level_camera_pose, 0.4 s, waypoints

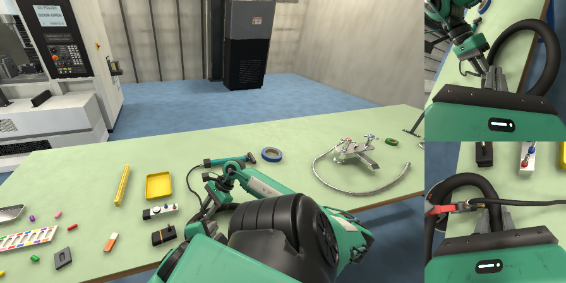R -26 618 450, -51 81 -29, -50 -1 87, 28. L 5 558 354, 37 47 80, 36 72 -59, 3. Camera 640, 0 54 84, 100 0 0
R493654363449581471450499587028 L501640339537547580536572441003

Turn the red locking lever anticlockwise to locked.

R493655363449581471450500587019 L500638341544558568546550427000
